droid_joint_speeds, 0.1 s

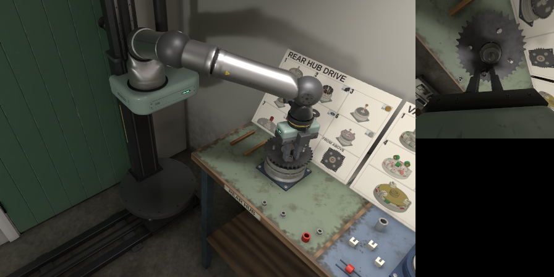R joints 19 68 64 65 -59 78 -120, 692 109 911, 1 0 -100, 38 93 0, 23. Torso joints 510. Base. Camera 1063 -514 1559, -59 48 -65, 62 78 1

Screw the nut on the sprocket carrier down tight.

[0.08, 0.13, 0.26, 0.01, -0.24, 0.13, -2.07, 0.79, 0.000, 0.000, 0.000, 0.00]
